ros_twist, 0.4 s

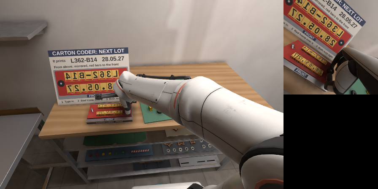R 512 191 40, 0 -1 -100, 100 1 0, 12, tips 24 41 155, 25 88 157, 9 61 103, -14 57 92, -30 55 83. Base. Camera 23 152 593, 73 -5 -68, -7 -100 0

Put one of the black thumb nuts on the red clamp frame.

twist: {linear: {x: 0.000, y: 0.000, z: -0.011}, angular: {x: 0.00, y: 0.00, z: 0.00}}
gripper: {position: 0.015}
thumb: {thumb_x: -0.001, thumb_y: -0.011, thumb_z: 0.002}
index: {index_x: 0.000, index_y: 0.007, index_z: 0.001}
middle: {middle_x: 0.000, middle_y: 0.000, middle_z: 0.000}
ring: {ring_x: 0.000, ring_y: 0.000, ring_z: 0.000}
little: {little_x: 0.000, little_y: 0.000, little_z: 0.000}
cmd_vel: {linear: {x: 0.000, y: 0.000}, angular: {z: 0.000}}
